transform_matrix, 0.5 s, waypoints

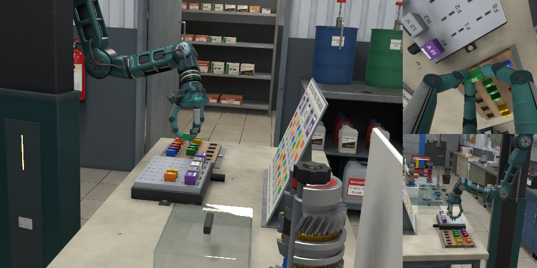R 87 -397 108, 0 -1 -100, 75 67 0, 17, tips 0 -10 152, 24 14 151, -10 6 153. Base. Camera -1278 -896 480, 92 31 -25, 33 -94 5
matrix: -0.667 0.745 -0.001 0.087 0.745 0.667 -0.005 -0.397 -0.003 -0.004 -1.000 0.108; gripper: 0.017; thumb: 0.000 -0.010 0.152; index: 0.024 0.014 0.151; middle: -0.010 0.006 0.153
base: 0.000 0.000 0.000

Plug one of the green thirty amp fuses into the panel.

matrix: -0.667 0.745 -0.003 -0.036 0.745 0.667 -0.006 -0.421 -0.003 -0.007 -1.000 0.110; gripper: 0.003; thumb: -0.001 0.010 0.141; index: 0.003 0.002 0.141; middle: 0.015 -0.011 0.134
base: 0.000 0.000 0.001
